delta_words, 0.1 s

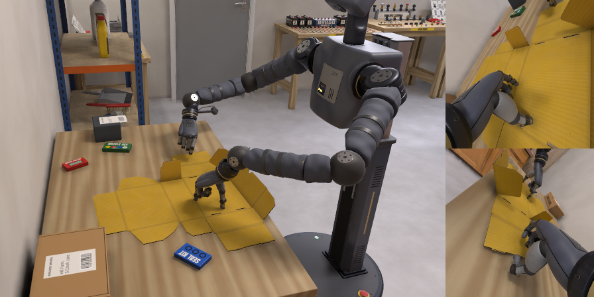R -107 761 1477, -12 98 -17, 12 -16 -98, 27, tips 17 18 106, 16 77 108, 7 43 75, -10 40 66, -22 39 59. L -17 762 1140, 1 100 -1, 90 -1 -44, 56, tips 15 1 124, 14 -97 125, 6 -44 67, -10 -41 59, -22 -40 54. Base. Camera 778, 2 45 90, 100 -4 0

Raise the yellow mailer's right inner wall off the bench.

R left 1 down 16 near 2 tipaway 0t500500500i500500500m500500500r500500500l500500500 L right 5 down 18 near 3 tipright 2 close 15t500496501i501507501m500500500r499499500l500500500
